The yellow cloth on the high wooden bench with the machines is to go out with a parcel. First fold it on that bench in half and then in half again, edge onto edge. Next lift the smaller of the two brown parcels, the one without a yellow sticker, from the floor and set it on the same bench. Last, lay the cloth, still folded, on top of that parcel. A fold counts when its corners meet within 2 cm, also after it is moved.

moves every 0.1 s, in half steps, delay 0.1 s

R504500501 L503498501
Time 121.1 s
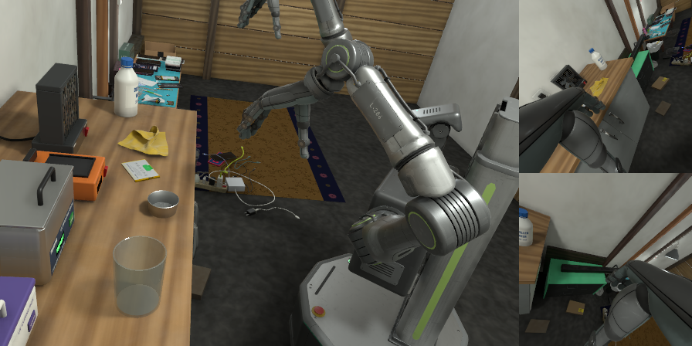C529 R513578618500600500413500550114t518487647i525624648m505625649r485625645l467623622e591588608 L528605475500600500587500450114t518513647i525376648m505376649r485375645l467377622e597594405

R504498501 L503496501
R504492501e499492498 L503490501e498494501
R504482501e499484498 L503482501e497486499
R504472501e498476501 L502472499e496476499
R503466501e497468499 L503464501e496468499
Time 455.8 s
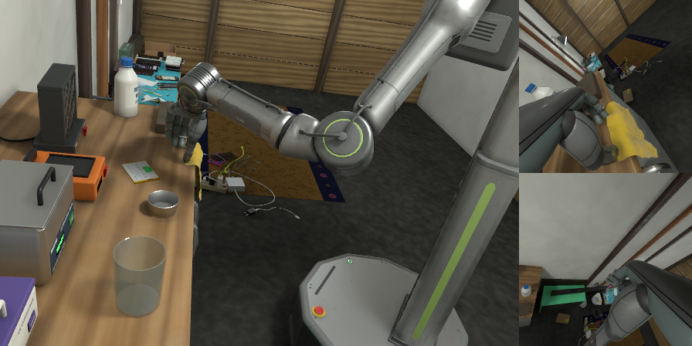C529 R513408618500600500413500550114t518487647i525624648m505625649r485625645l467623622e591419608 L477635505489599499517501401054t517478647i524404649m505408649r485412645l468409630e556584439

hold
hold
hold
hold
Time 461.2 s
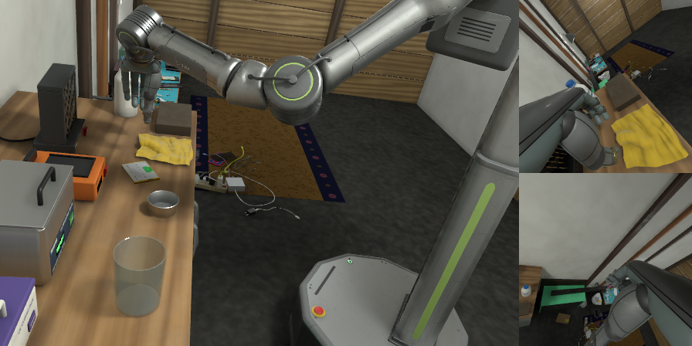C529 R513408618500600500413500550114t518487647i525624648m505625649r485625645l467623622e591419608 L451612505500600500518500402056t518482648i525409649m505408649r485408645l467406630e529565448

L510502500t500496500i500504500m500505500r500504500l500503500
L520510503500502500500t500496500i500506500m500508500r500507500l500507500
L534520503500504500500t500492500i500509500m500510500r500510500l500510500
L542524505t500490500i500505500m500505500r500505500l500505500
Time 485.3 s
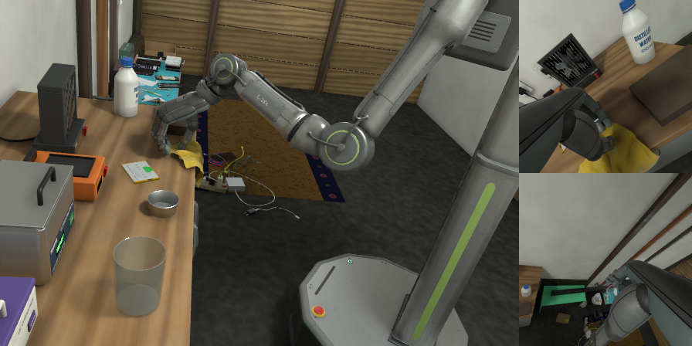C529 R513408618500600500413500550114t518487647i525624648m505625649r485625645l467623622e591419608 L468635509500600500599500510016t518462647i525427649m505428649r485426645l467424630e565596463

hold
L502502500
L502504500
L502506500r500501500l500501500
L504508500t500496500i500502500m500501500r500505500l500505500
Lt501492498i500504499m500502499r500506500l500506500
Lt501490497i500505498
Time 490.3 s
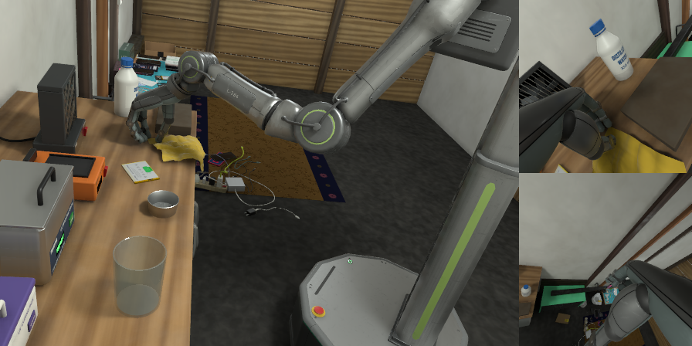C529 R513408618500600500413500550114t518487647i525624648m505625649r485625645l467623622e591419608 L452635518500600499596500473016t519461648i525427649m505427649r485427645l467425630e550589465

L481504521502528500500
L473504519502526500500t500498500
L470504513500520502500
L468504507500514502500
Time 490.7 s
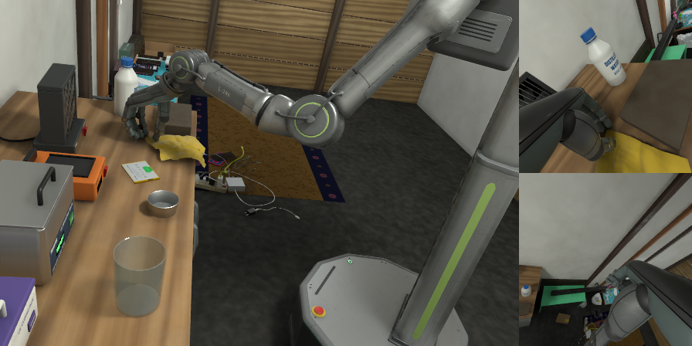C529 R513408618500600500413500550114t518487647i525624648m505625649r485625645l467623622e591419608 L449635521501600500591500459019t518464648i525427649m505427649r485427645l468425630e546587466

L468506503500510502500t500495499
L474506499
Lt500495499
L494504498500502502500t500495499
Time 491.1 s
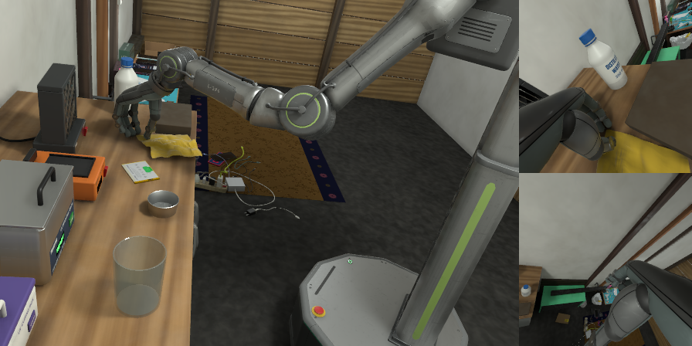C529 R513408618500600500413500550114t518487647i525624648m505625649r485625645l467623622e591419608 L444635521500600500589500454017t518463648i525427649m505427649r485427645l467425630e541583468

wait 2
L502504500t499497499
Lt498497500
L504498500t498498500
L504494500
L502492500
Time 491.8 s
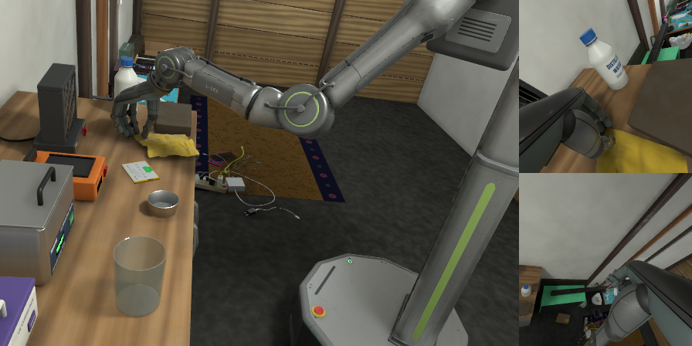C529 R513408618500600500413500550114t518487647i525624648m505625649r485625645l467623622e591418608 L443635521500600500588500453014t518459648i525427649m505427649r485427645l467425630e540583468

Lt499500500
Lt500502500
Lt501503500
hold
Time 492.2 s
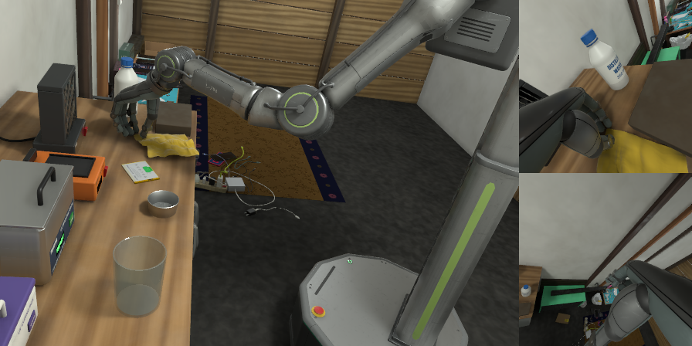C529 R513408618500600500413500550114t518487647i525624648m505625649r485625645l467623622e591419608 L443635521500600500588500453014t517459648i525427649m505427649r485427645l467425630e541583468

Lt501502500i500499500r500499500l500499500
L504484498500502500500t500505500i500496500m500496500r500496500l500495500
L506460498500504500500t500508500i500492500m500492500r500492500l500492500
L508444492500514500500t500510500i500490500m500490500r500490500l500490500
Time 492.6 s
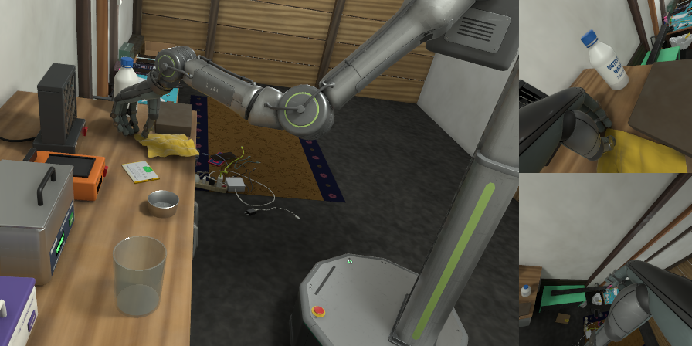C529 R513408618500600500413500550114t518487647i525624648m505625649r485625645l467623622e591419608 L443634521500600500588500453018t518462648i525426649m505426649r485425645l468423630e541583468

L510440484500524500500t500511500i500489500m500489500r500489500l500490500
L513448476500534498500t500510500i500491500m500491500r500491500l500491500
L513460476500538498500r500494500
L513468474500540500500
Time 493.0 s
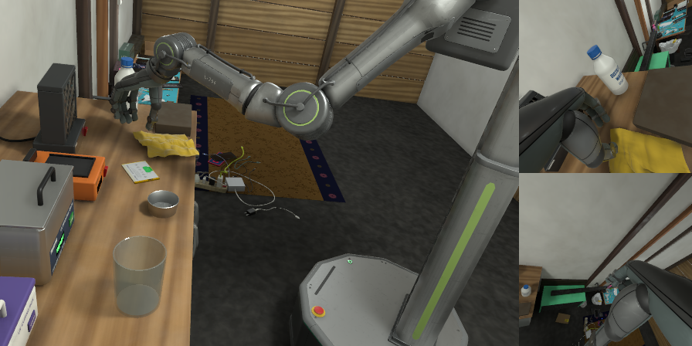C529 R513408618500600500413500550114t518487647i525624648m505625649r485625645l467623622e591419608 L444626519500600500582500443044t518475648i525413649m505413649r485412645l468410630e539580462

L513472474502540500500
L515474474502540500500
L515474474500540500500
L515474474500540500500
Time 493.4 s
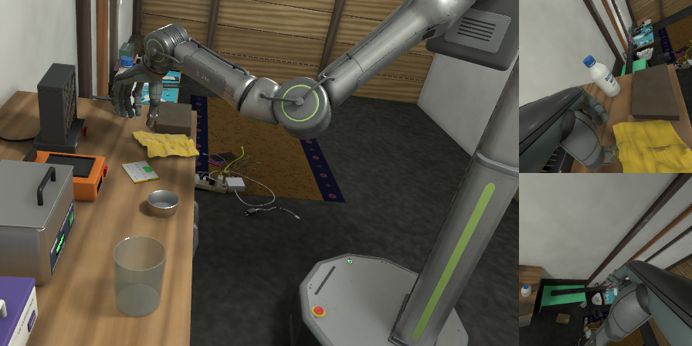C529 R513408618500600500413500550114t518487647i525624648m505625649r485625645l467623622e591419608 L446621515500600500567500425050t518478648i525411649m505411649r485410645l468408630e536576455

L515472474500540498500
L515474474500538498500
L513474476500536500500
L513478478500532500500
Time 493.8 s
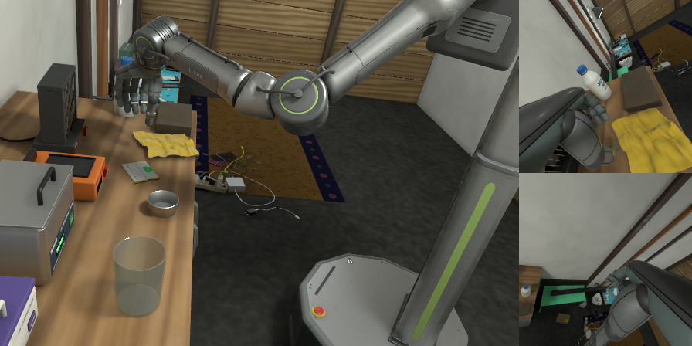C529 R513408618500600500413500550114t518487647i525624648m505625649r485625645l467623622e591419608 L448617510500600500547500412050t518478648i525411649m505411649r485410645l468408630e533571450

L511480482500528500500
L508486488500520500500
hold
hold
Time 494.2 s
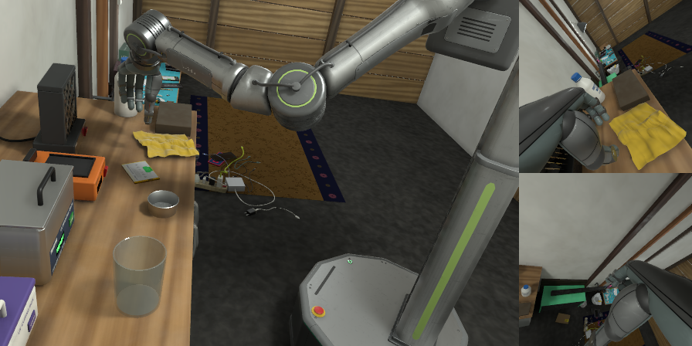C529 R513408618500600500413500550114t518487647i525624648m505625649r485625645l467623622e591419608 L450614507499600500531500405050t518478648i525411649m505411649r485410645l468408630e531568448

hold
L508498502
L524510511
L545526521500498498500
